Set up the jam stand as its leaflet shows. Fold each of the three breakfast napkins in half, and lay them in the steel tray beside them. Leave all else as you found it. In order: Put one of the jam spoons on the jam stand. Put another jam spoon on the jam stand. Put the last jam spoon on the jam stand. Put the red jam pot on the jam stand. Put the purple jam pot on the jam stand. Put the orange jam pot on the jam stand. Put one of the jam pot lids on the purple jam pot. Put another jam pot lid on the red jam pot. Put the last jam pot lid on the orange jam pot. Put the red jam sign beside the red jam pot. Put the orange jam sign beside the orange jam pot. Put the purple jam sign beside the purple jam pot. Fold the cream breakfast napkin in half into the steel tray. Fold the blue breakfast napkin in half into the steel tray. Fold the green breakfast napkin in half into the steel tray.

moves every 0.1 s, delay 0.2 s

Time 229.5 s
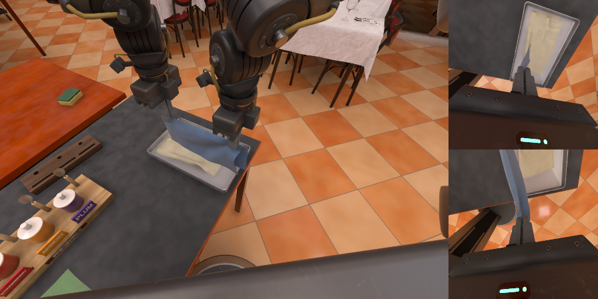C552 R503587325500600500544500590002e561497329 L459588347500600500544500590002e411501310 E493553

hold
hold
hold
hold
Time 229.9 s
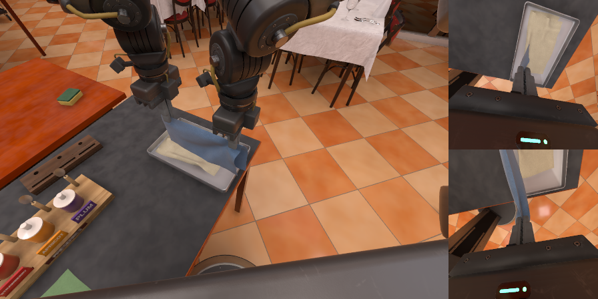C552 R503587325500600500544500590002e561497329 L459588347500600500544500590002e411501310 E493553

hold
hold
hold
R501502507501500499500 L501502507501500499500
R501504515503500498500 L501504515503500498500
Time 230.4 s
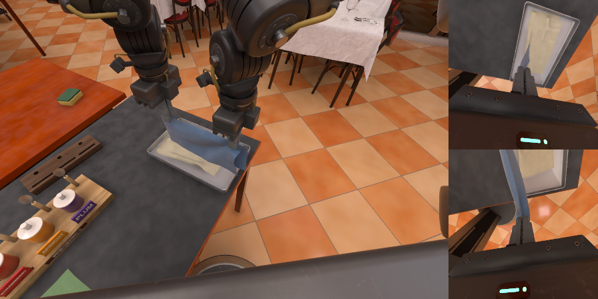C552 R503587325500600500544500590002e561497329 L459588347500600500544500590002e411501310 E493553

R501506523505500498500 L502507523505500498500
R503508529506500497500 L502508529506500497500
R504509534507501496500 L503509534507501496500
R503509535508501496500 L504509536508500496500
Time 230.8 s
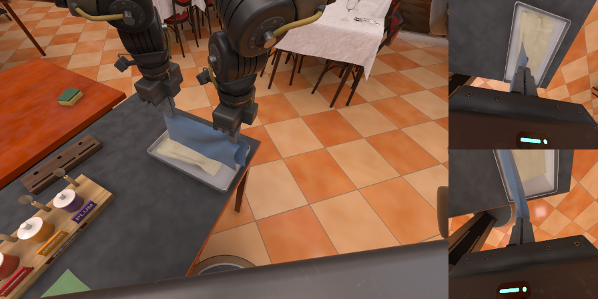C552 R503590333503600505544494590002e560498329 L459590355503600505544494590002e411503311 E493553

R503509536508500496500e487503501 L503510536508500496500
R503510537508500496500 L503510537508500496500
R503510537508500496500 L503510537508500496500
R504510537508500496500 L504510537509500496500
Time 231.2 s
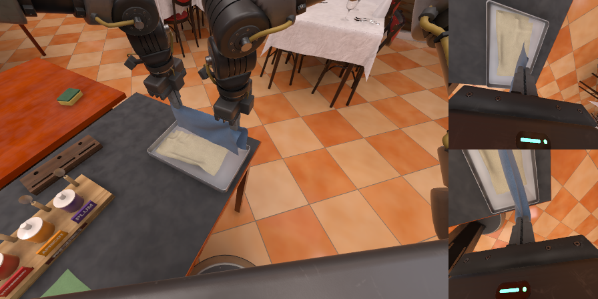C552 R504594351509598517544480588002e553501331 L460595372509598517544481588002e414511316 E493553

R503509536508500496500 L504510537509500496500
R503509536509500496500 L503509537508501496500
R503510537509500496500e485510503 L503510537508501496500
R503511536508501496500e485511503 L503511536508500496500
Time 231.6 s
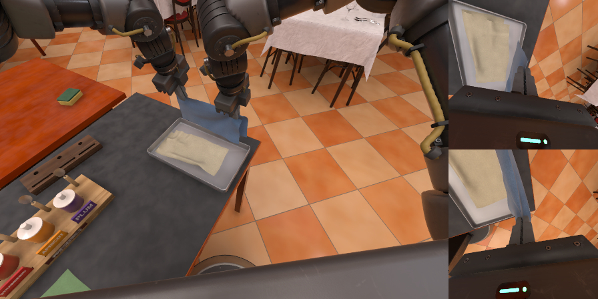C552 R505598365514595527542470585002e549505332 L461599387514595527543470585002e415516318 E493553

R502515528506501497500e487514504 L503515529507500497500
R502518519505500498500 L502519519505500497500
R501521510 L501521510
R500521503 L500520503
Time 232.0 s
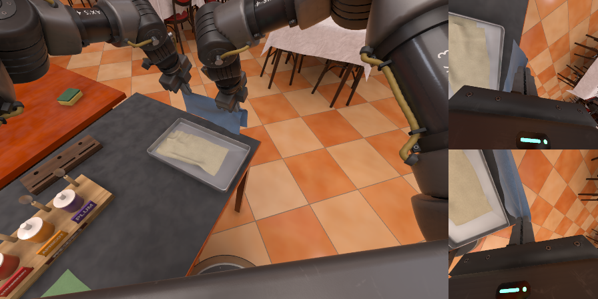C552 R506604378519591536541459581002e543510334 L463605400519591536542460581002e419525322 E493553

R500518499 L500518499
R499514498 L499514498
R497509495 L497509495
R495506491 L495507491
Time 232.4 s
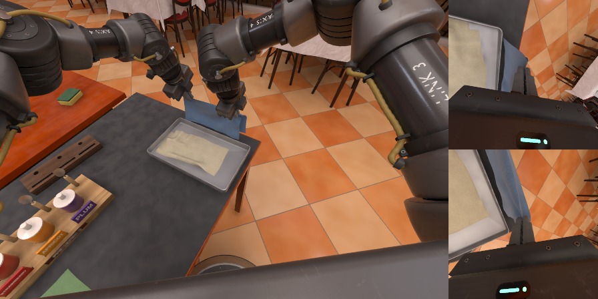C552 R506613380519591537541458581002e541517336 L463613402520591537541458581002e419531323 E493553

R493506487 L493505487
R492506485 L492506485
R492506485 L492506485
R492506485 L492506485
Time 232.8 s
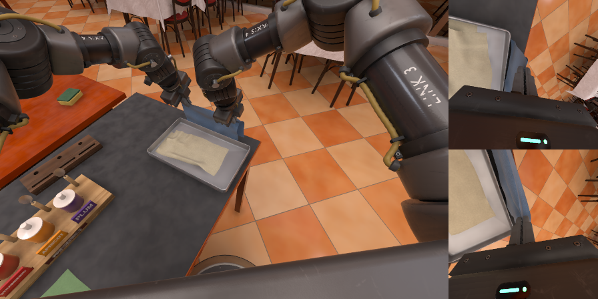C552 R504616375519591538541458581002e539519336 L460617397520591537541458581002e413532322 E493553

R492505485e490500497 L492505485
R492504484 L492504485
R492504485 L492504485
R492506485499500500500 L492506485499500501500
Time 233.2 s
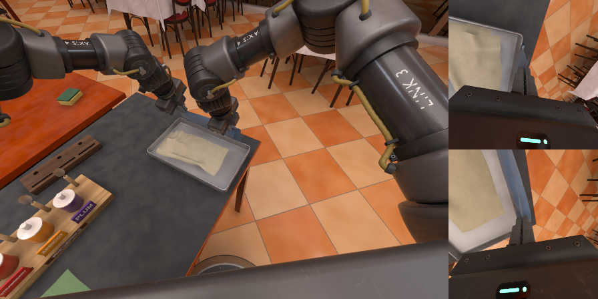C552 R501618369519591538541458581002e536520336 L457619391520591537541458581002e407532321 E493553

R493508486498500500500 L493507486498500501500
R493508487498500501500 L493507487498500501500
R494506489 L494507489498500501500
R495505491499500501500 L496505491
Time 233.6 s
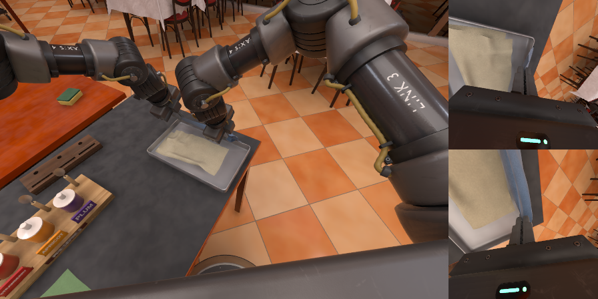C552 R497621363519591536541459582002e532521335 L454621385519591536541459582002e402532319 E493553

R497503495 L498503495
L499501499
hold
hold
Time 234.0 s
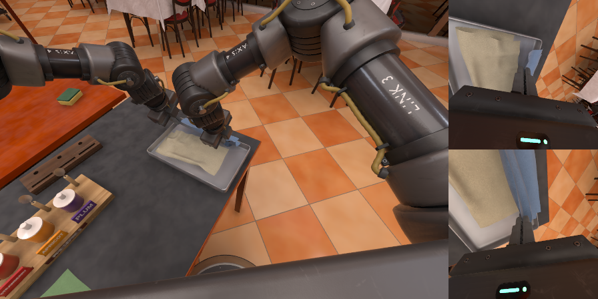C552 R496623359518592535541460582002e531523335 L452623381518592535542461582002e399532318 E493553

hold
hold
hold
hold
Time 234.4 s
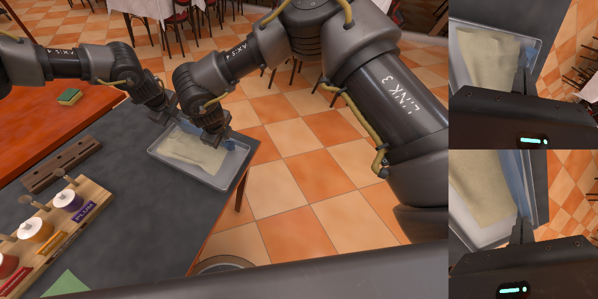C552 R496623359518592535541461582002e531523335 L452623382518592535542461582002e399532318 E493553

hold
R498501495 L498501495
R496502491499500500500 L495502491499500501500
R494503488 L493502488
R493503487499500501500 L493503487
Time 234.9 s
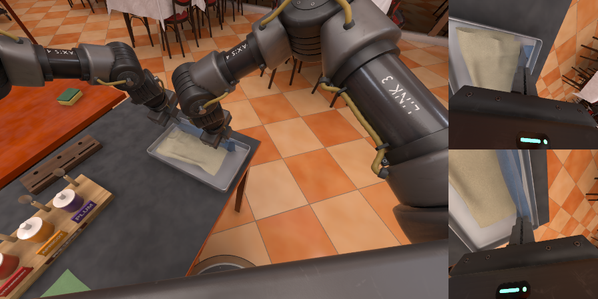C552 R495623359518592535542461582002e531523335 L452624381518592535542461582002e399532318 E493553

R493505487 L493505487499500500500
R493506487 L493506488
R493508488 L493508488
R494509489e489504497 L493509488
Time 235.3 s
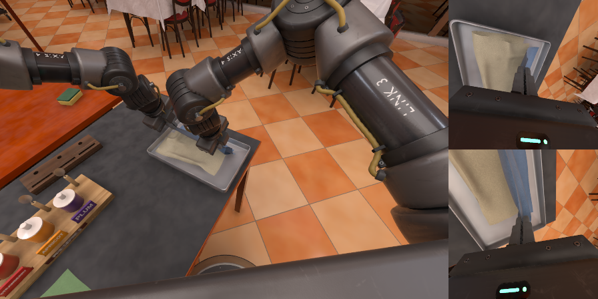C552 R493625353517593534542462583002e528524335 L449625376518593533542462583002e395532316 E493553

R494510489 L494510489
R495510489 L495510490
R495511490 L495511490
R495511491 L495511491
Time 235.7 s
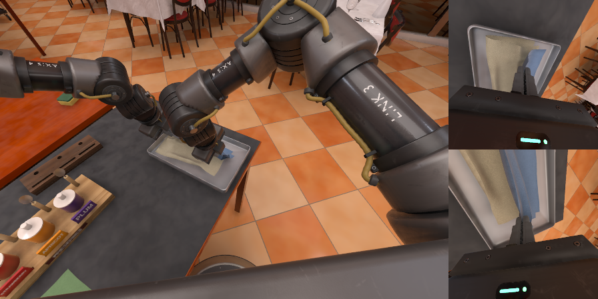C552 R490629348517593534542462582002e524527333 L446629370518593533542463583002e391534315 E493553

R495512491 L495512491
R496512492 L496513492
R496513492 L496513492
R497512493 L497512493
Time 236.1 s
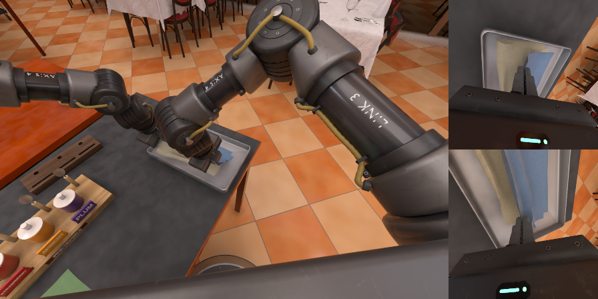C552 R487634344517593534542462583002e520531332 L444634366518593533542463583002e388537313 E493553

R498510495 L497510495
R498507497 L498507496
R499503498 L499503498
R500501499
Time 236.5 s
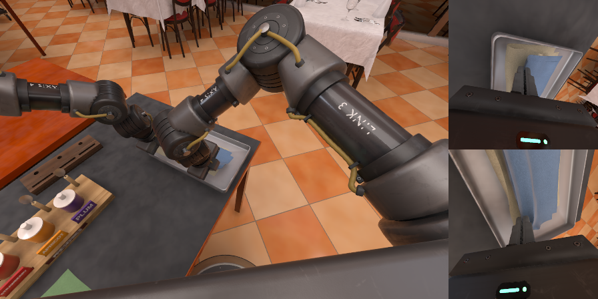C552 R486639341517593534542462583002e517536332 L442640363518593533542463583002e386541313 E493553

hold
hold
hold
hold
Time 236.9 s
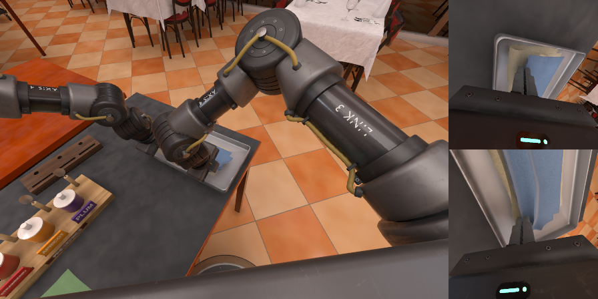C552 R486640341517593534542462583002e517536332 L442641363518593533542463583002e385542313 E493553

R500499500500500500510 L500500500500500500510
R500499500500500500508 L500499500500500500508
hold
hold
hold
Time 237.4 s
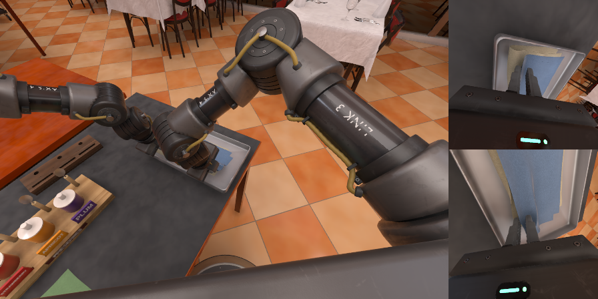C552 R486640341517593534542462583011e517536332 L442640363518593533542463583011e385541313 E493553

hold
R500499500500500500508 L501499500500500500508
R500498500 L501498500
R500498500500500500512 L500498500500500500512
R501498500 L500498500
hold
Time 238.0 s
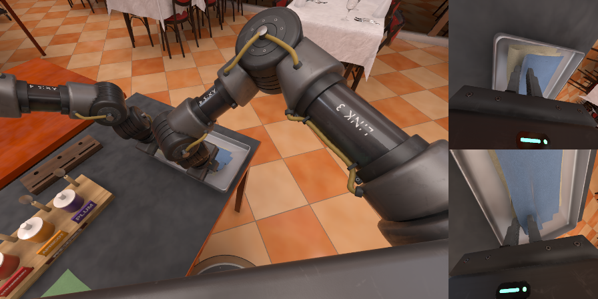C552 R486640341517593534542462583022e517536332 L442640363518593533542463583021e385541313 E493553

hold
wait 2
R499498499 L499498499
R499494497 L499494498
R498490496 L498490496e499489498
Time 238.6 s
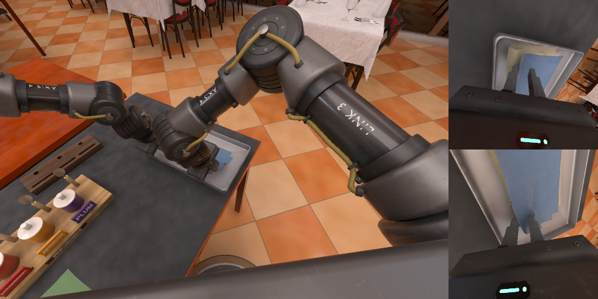C552 R486639341517593534542462583022e517536332 L442640363518593533542463583022e385541313 E493553

R498487496 L498487495
R497485494500500500503 L498485494500500500503
R497483493e497485495 L497483494
R497484494e499485496 L496484494500500500504
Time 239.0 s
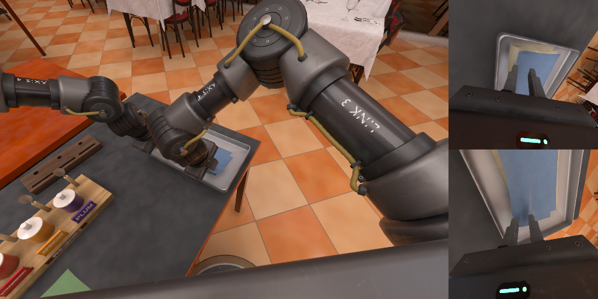C552 R485634339517593534542462583022e517533331 L441635361518593533542462583022e384537312 E493553

R497487495e498489496 L497486495
R499491497 L499491497
hold
L500500500
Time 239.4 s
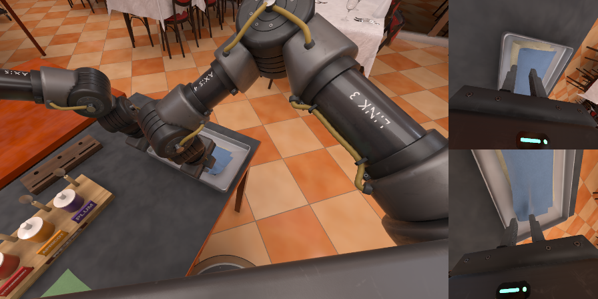C552 R484628337517593534542462583025e516527329 L440628359518593533542462583026e382532309 E493553

hold
hold
R504502503497500501497 L502498493498499501503
R510504508494500503500 L503496487496498502505
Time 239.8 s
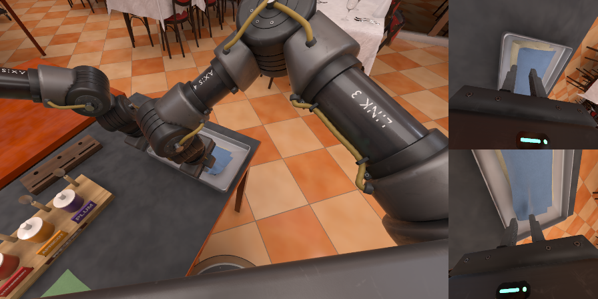C552 R484628336517593534542462583025e516526329 L440628359518593533542462583026e382531309 E493553

R517506513492500505494 L506494481495498503500
R520508515490500506500 L507493476493497503505
R522509516488501507494 L507492470491496504500
R521509517488501507500 L507491466490495505505
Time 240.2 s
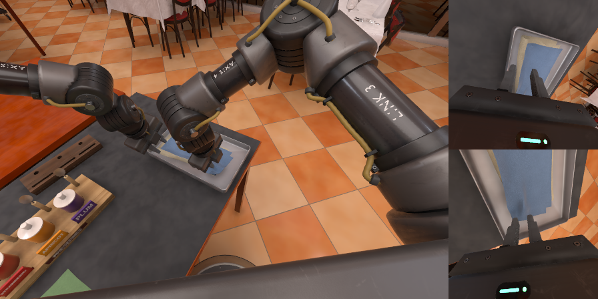C552 R489630341513596525544472586018e525527334 L442626352514595528540469586036e384529309 E493553

R521509517488500507496 L508490465490495505500
R521510515489500506500 L508490465490496504503
R516514512492500504500 L507491468491496504500e514484502
R510517508496500503497 L506493472492496503503
